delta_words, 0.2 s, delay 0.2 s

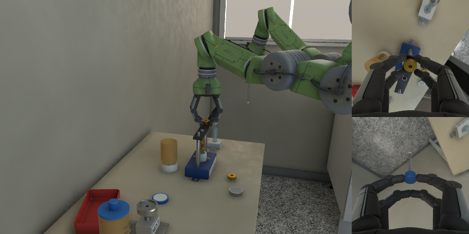R 303 269 1385, -20 94 28, -82 0 -57, 17, tips 18 -16 131, 18 17 131, -18 5 130, -18 -6 130. L 102 359 1061, 0 100 0, 100 0 1, 16, tips 18 16 146, 18 -16 146, -18 -17 146, -18 17 146. Base. Camera 519, 0 31 95, 100 0 0

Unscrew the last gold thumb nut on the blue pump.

R right 0 close 15t500514491i502477484m500479485r500520485 L up 1 cw 53 open 1i500500500m500500500r500500500 B500500500
